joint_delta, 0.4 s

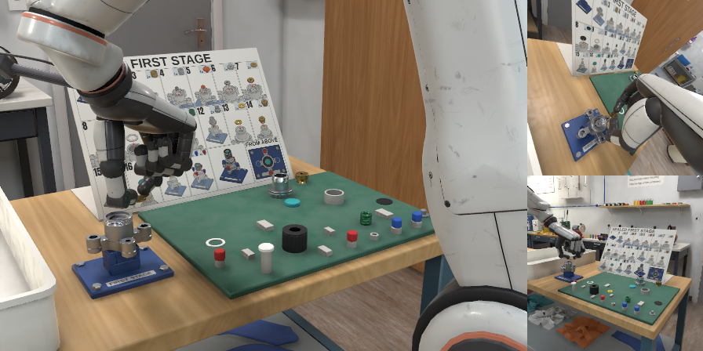R joints -15 10 108 -63 70 78, 614 18 108, 2 -1 -100, 50 -87 2, 5, tips 24 47 155, 26 84 157, 9 63 92, -14 60 82, -31 59 74. Torso joints 448. Base. Camera -97 340 406, 75 -57 -32, -61 -79 0

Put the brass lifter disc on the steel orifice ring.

R475515484509518506495t501503499i501496498m500500501r500500500l500500500 B500500500
